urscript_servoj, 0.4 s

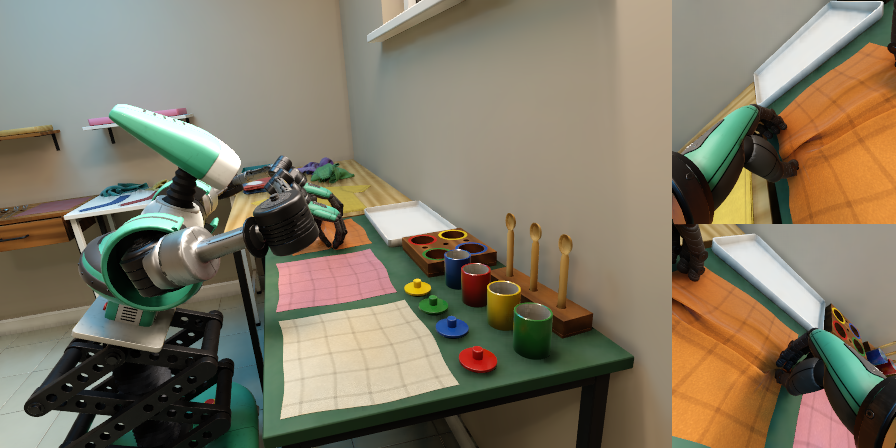R joints 133 26 -90 119 66 -93 95, 530 17 794, 5 0 -100, 100 -4 5, 4, tips 15 40 123, 21 58 125, 4 59 125, -12 54 122, -28 56 109. L joints 118 74 -75 133 66 -78 57, 553 213 797, 8 0 -100, -100 5 -8, 55, tips 15 -17 124, 21 -86 126, 4 -87 125, -12 -84 122, -27 -86 109. Torso joints 30. Base. Camera 377 -1005 1189, 16 94 -31, 97 -20 -11
servoj([2.3276, 0.4580, -1.5654, 2.0841, 1.1507, -1.6198, 1.6517]) # right
rq_move(246) # right
set_thumb([0.015, 0.040, 0.123]) # right
set_index([0.021, 0.058, 0.125]) # right
set_middle([0.004, 0.059, 0.125]) # right
set_ring([-0.012, 0.054, 0.122]) # right
set_little([-0.028, 0.056, 0.109]) # right
servoj([2.0572, 1.2980, -1.3005, 2.3154, 1.1536, -1.3595, 0.9888]) # left
rq_move(109) # left
set_thumb([0.015, -0.017, 0.124]) # left
set_index([0.021, -0.086, 0.126]) # left
set_middle([0.004, -0.087, 0.125]) # left
set_ring([-0.012, -0.084, 0.122]) # left
set_little([-0.027, -0.086, 0.109]) # left
set_torso([0.030])
set_base([0.000, 0.000, 0.0000])

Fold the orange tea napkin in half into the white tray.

servoj([2.3261, 0.4582, -1.5678, 2.0856, 1.1499, -1.6195, 1.6531]) # right
rq_move(238) # right
set_thumb([0.015, 0.038, 0.124]) # right
set_index([0.021, 0.057, 0.125]) # right
servoj([2.0515, 1.3354, -1.2914, 2.3650, 1.1673, -1.3646, 1.0024]) # left
rq_move(100) # left
set_thumb([0.015, -0.013, 0.125]) # left
set_index([0.021, -0.087, 0.126]) # left
set_middle([0.004, -0.084, 0.125]) # left
set_ring([-0.012, -0.082, 0.122]) # left
set_little([-0.027, -0.084, 0.109]) # left
set_base([0.000, 0.000, 0.0002])
